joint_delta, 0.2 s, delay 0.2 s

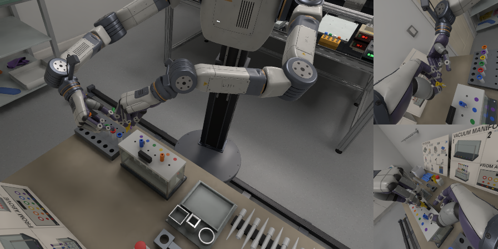R joints 51 42 -44 61 117 -66 1, 637 -217 1024, -33 81 -48, 94 31 -12, 13, tips 15 27 125, 15 66 125, 6 44 74, -10 41 66, -21 39 59. L joints 75 7 -78 72 68 -44 3, 629 -159 1048, 15 -18 -97, -47 85 -23, 5, tips 15 -36 124, 25 -56 126, 6 -56 125, -10 -43 56, -22 -42 51. Torso joints 782. Camera 1085 157 1593, -68 -20 -71, -37 92 9

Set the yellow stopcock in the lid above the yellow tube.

R569473439398472311266501t500500500i500500500m500500500r500500500l499500500 L496560452542507438427495t501488496i498507497m500505498r500500500l500500500
